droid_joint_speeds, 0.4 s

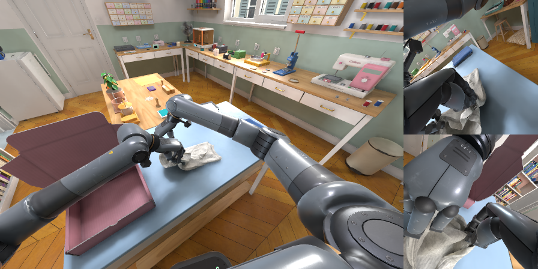R joints 63 30 -50 80 88 -73 -41, 601 30 102, 1 -4 -100, -6 100 -4, 0, tips 15 39 124, 24 53 126, 6 49 124, -13 48 121. L joints 42 48 -48 121 68 -61 -3, 494 -3 104, 1 -8 -100, -32 95 -8, 0, tips 15 -44 123, 24 -50 125, 6 -59 124, -13 -49 120. Torso joints 579. Base. Head -14 43. Camera 131 -20 580, 71 -18 -68, -25 -97 0

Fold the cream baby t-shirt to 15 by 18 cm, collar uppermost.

[-0.04, 0.22, 0.14, 0.06, 0.13, -0.17, -0.13, 1.00, 0.000, 0.000, 0.000, 0.000, 0.000, 0.000, 0.000, 0.000, 0.000, 0.000, 0.000, 0.000, 0.24, -0.30, -0.10, -0.18, -0.11, -0.08, 0.18, 1.00, 0.000, 0.000, 0.000, 0.000, 0.000, 0.000, 0.000, 0.000, 0.000, 0.000, 0.000, 0.000, 0.000, 0.000, 0.000, 0.000, 0.00, 0.00]
